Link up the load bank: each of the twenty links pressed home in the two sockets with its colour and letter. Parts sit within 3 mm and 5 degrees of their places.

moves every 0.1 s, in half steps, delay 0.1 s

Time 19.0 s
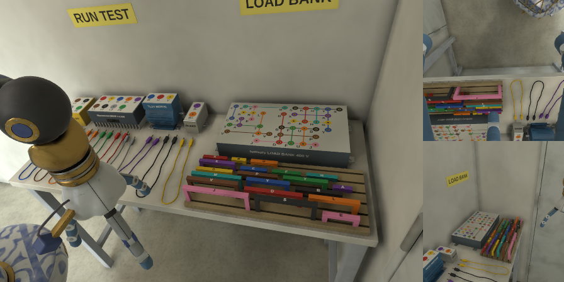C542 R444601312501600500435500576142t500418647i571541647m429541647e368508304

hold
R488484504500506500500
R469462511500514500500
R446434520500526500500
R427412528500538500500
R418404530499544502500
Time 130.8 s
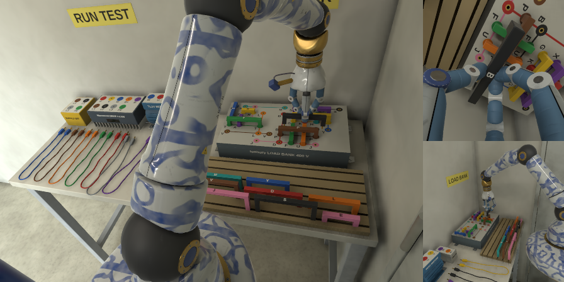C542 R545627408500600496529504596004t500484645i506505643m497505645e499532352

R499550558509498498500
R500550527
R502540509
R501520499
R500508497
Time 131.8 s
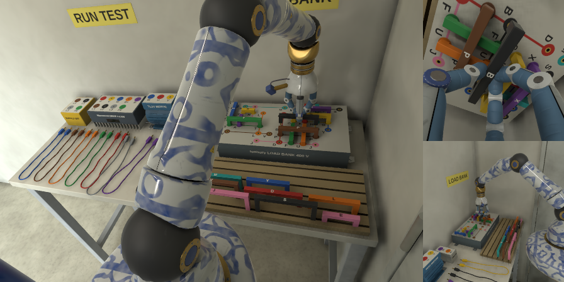C542 R545637416502600498529501596004t500484645i506505643m497505645e500539358

R501508501493506495500
R500508500
R500508497
R500508500
R500510500
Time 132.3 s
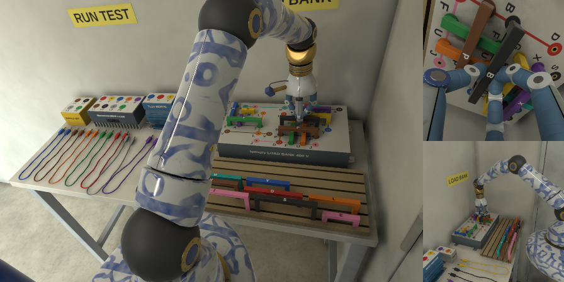C542 R545640416504600495532503595004t500484645i506505643m497505645e500541360

R500510500
R500514500
R500516500
R500516500
R500518500
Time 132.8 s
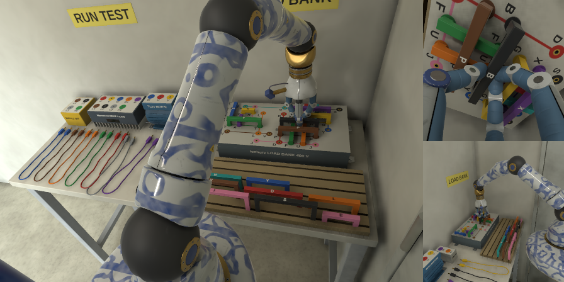C542 R545641416504600495531503595004t500484645i506505643m497505645e500542360

R500522500
R500524500t500536473
R499526501
R500526500
R501502501
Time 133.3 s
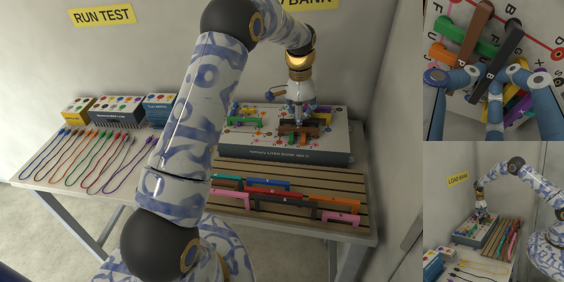C542 R545643416505600496531503595003t500484645i506504643m497505644e500543361

Ri464478459
hold
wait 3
R500500500t500533478i467480467m534478461
Rt500515493i484490489m517489487
R500498500t500499500i500499500m500499500
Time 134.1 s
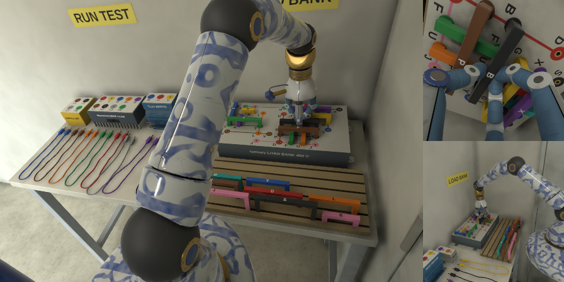C542 R545642416504600495532503595004t500483645i507505643m497505645e500542361

Rt500499500i501500500m499500500
Rt500499499i501500499m499500499
Rt500499499i501500499m499500499
R500494500t500497499i504502500m497501499
R499486499t500495501i509504502m490504501
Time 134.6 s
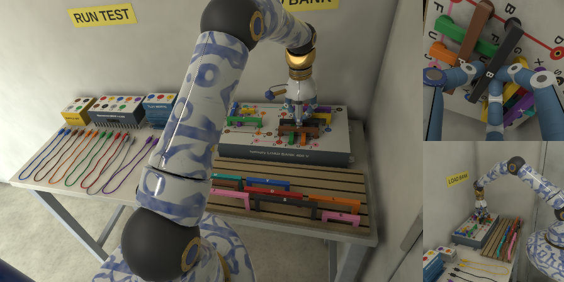C542 R545642416504600495531503595011t500479645i509506643m494507645e500542360

R500474494t500495501i511505503m487505501
R502464485t500500502i506502503m491502502
R503466456501498501500t500504501i502501502m496500501
R506472424503498500500
R511484396504498499500t500503498i496498498m504497498
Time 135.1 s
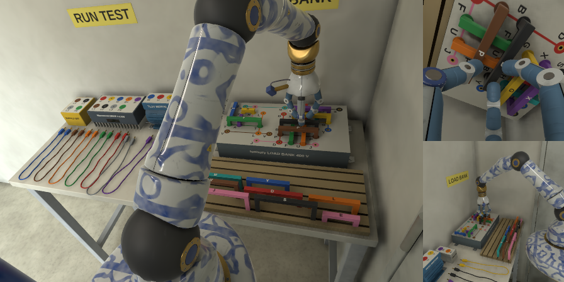C542 R546634408504600497531502595024t500479647i518510647m483510647e499533353

R511498379504500502500t500502500i499499500m501500500
R510508372503500503500t500501500
R512512370503498500500
R513516372503498500500
R513520375m499500500
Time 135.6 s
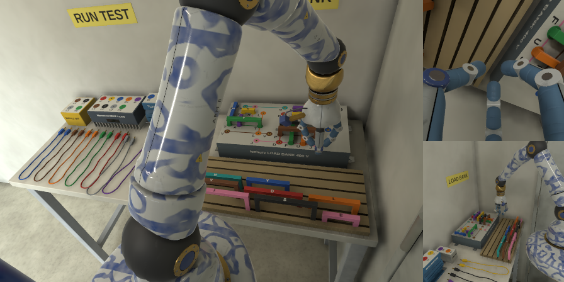C542 R549636374504600501530497595022t500481647i517509647m484509647e498520334

R513522377501500501500
R513524380504498502500
R511522396
R508522417503500500500
R507520445
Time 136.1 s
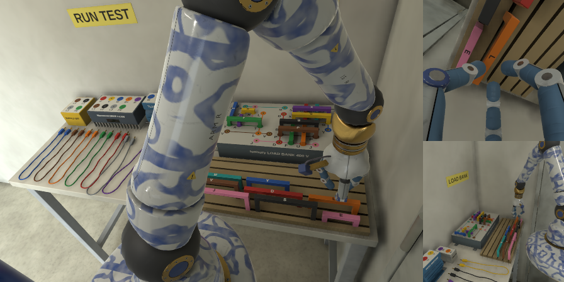C542 R552642345503600505529495596022t500481647i517509647m484509647e502517321

R504518466500500500500
R501512486
R499504496500500500500
R500500500
hold
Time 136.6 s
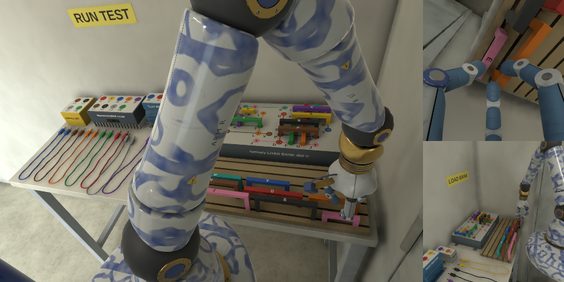C542 R552645341503600505529494595022t500481647i517509647m484509647e503517320

hold
hold
R500520500
R499538499499500501500
R499540499
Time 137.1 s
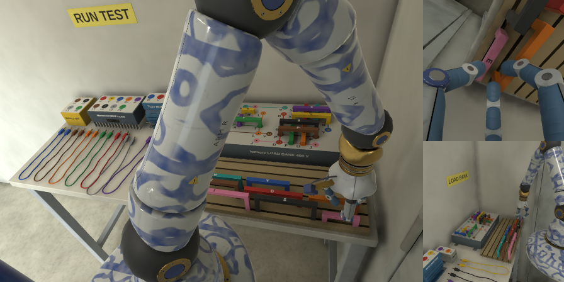C542 R552649340503600505529495596022t500481647i517509647m483509647e506519321

R500530500t500503500i497499500m502499500
R500518500t500505500i495498500m504498500
R500508497t500505500i495497500
R499502499t500499500i499499500m504497500
R500502500m505497499
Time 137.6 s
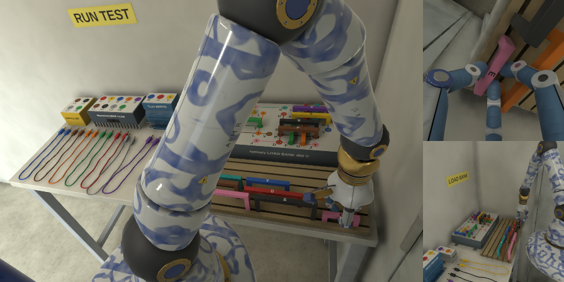C542 R552653340503600504529495596017t500483647i513509648m486509647e509522322

Rm505496499
Rm505496499
Rm504497500
Rm505496500
Rt500509496i489494494m510493494
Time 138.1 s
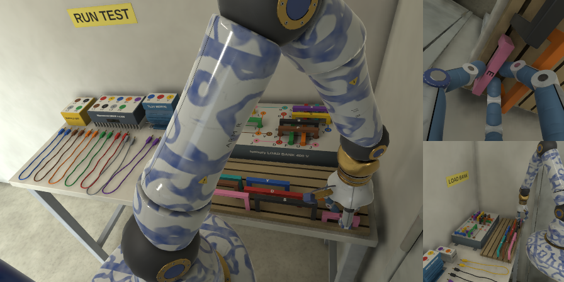C542 R552654340503600504529495596015t500481647i514508647m491506648e510522322

Rt500525486i471483478m527483476
R500494500t500537474i461477459m538477455
R500484500t500539470i464477459m537476453
R500474500i464478458m536476455
R499468499
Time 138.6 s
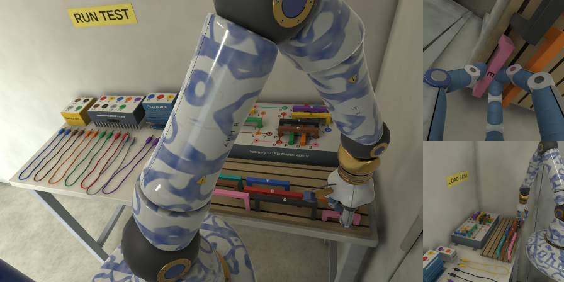C542 R552651340503600504529495596004t500484645i506506643m496505644e507520321

R499452499t500537472
R496434501499498499500
R492410512499494499500
R486392526499486501500m536476454
R475392555499472501500
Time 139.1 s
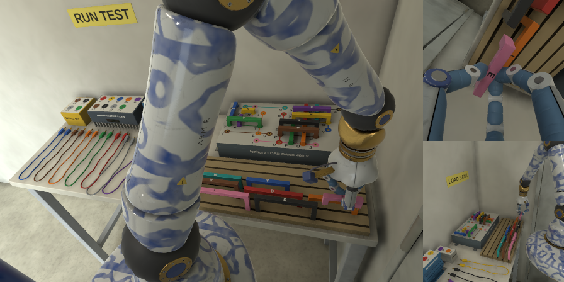C542 R550631343503600504524495597004t500485645i506506643m496506644e494512316

R466406585497458500500
R457432610497450500500
R452456622497448500500
R449476628499448501500
R447490632499448501500
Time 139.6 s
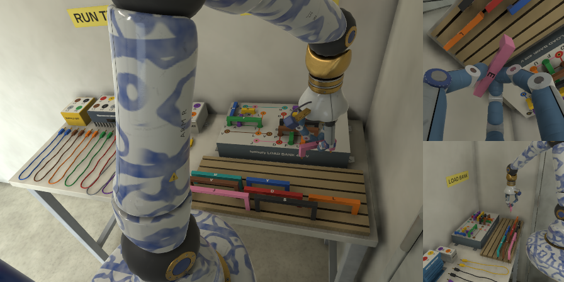C542 R539614371502600503482498598004t500485645i506506643m496506644e487511320

R447500632500450500500
R447508632500452500500
R449514631500452500500
R450522629500452500500
R450528629501450501500
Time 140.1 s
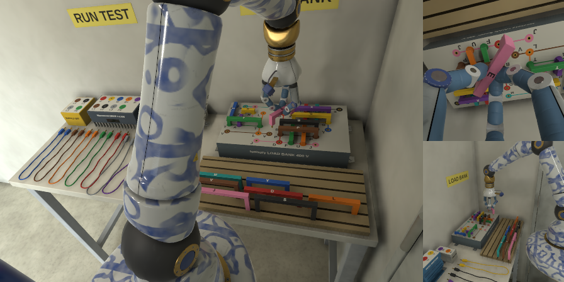C542 R525617406501600501440500580004t500485645i506506643m496506644e492520339

R452532628501448501500
R452540625501446499500
R455548620501444499500
R463556599501446499500
R474560575501450499500
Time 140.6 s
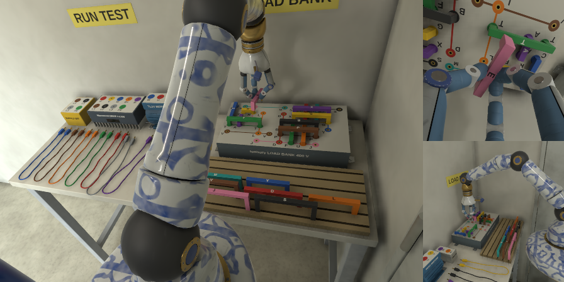C542 R513628438501600499409501542004t500485645i506506643m496506644e495541362

R484552545503468500500
R493540520503486500500
R501522504
hold
hold
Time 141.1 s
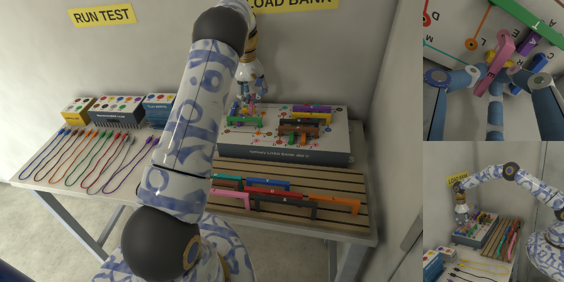C542 R511637444501600500404501527004t500485645i506506643m496506644e495548367

hold
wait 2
R501504501500502497500
R501508501502504496500
R500512503502504496500
R500510500
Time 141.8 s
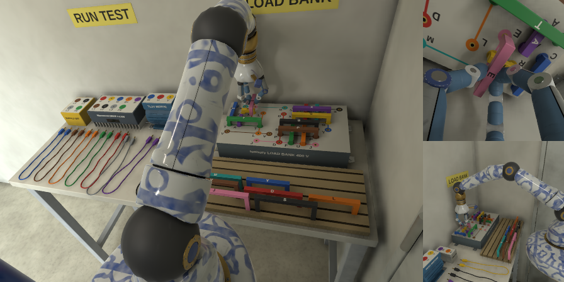C542 R511638444503600501404502529004t500485645i506506643m496506644e495548368

R500512500
R500512500
R500512500
R500512500i465477459
R500516500
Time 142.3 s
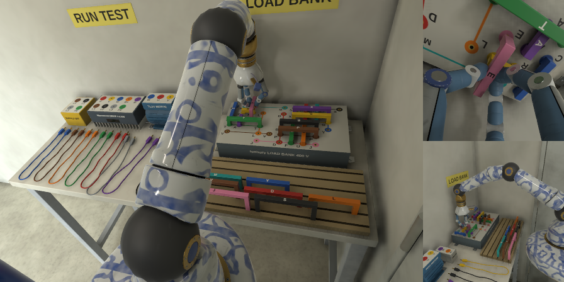C542 R511641444504600501405503530004t500485645i505506642m496506644e495549368

R499518499
R500518500
R500522500m536476455
R500526500
R500528500i465478460
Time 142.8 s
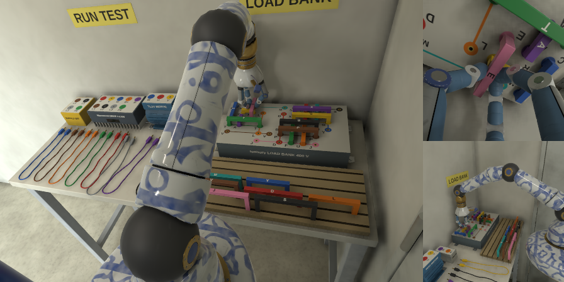C542 R511643444504600502405503530004t500485645i505505642m496506644e495550369

R500526500
R501530501t500536473
R501502501
hold
Ri465477460
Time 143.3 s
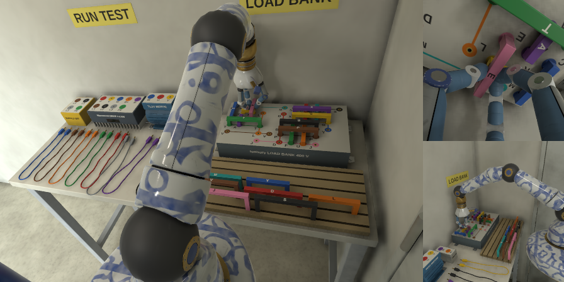C542 R511643444504600501405503530004t500485645i506506642m497506644e494550369

hold
R501504501500500500500
hold
R501504499t500522487i477485481m524484479
R501502499t500502499i497498499m503498499
R501500499t500499500i501500500m499500500
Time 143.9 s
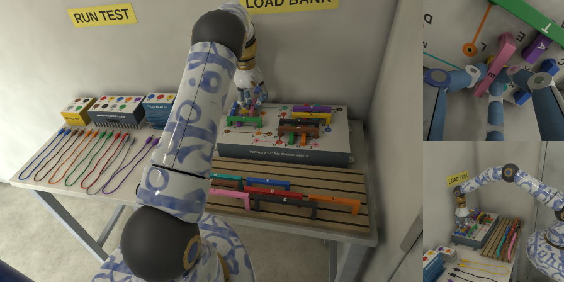C542 R511643444504600501405503530005t500485645i506506643m496506644e494550369

Rt500499500i501500500
Rt500499499i501500499m499500499
Rt500498499i501500499m499500499
R501498501t500497499i502500499m498501499
R501492501i502500500m498500499
